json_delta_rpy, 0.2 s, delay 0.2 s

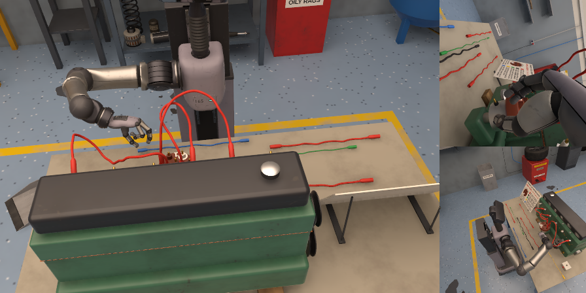R 420 -205 245, 30 34 -89, -10 94 33, 27, tips 13 20 104, 20 59 105, 5 59 105, -8 34 56. Base. Camera 1290 -4 1102, -69 3 -72, 8 100 -4

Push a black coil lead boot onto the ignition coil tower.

{"arm": {"position": {"x": -0.3, "y": 0.4, "z": -0.3}, "rotation": {"roll": 0.0, "pitch": 0.1, "yaw": -0.1}}}
